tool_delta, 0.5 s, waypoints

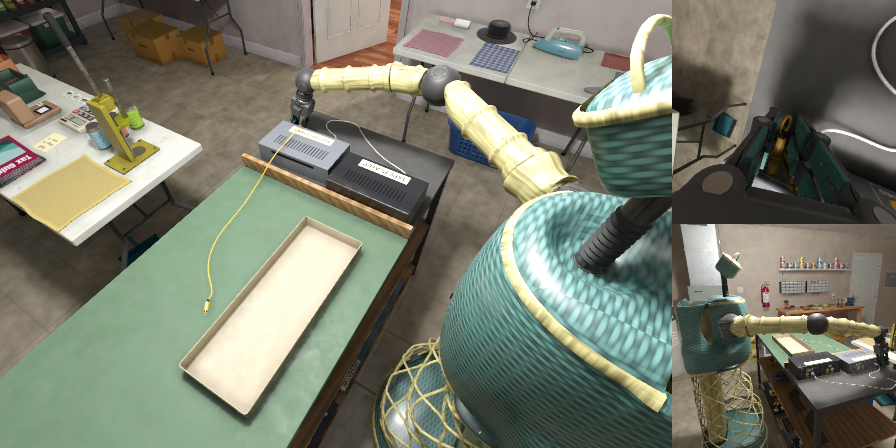R -153 870 1235, -22 96 20, 83 29 -47, 22. Base. Camera 919, 0 78 63, 100 0 0

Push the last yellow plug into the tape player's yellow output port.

R506504484501499500512 B500500500
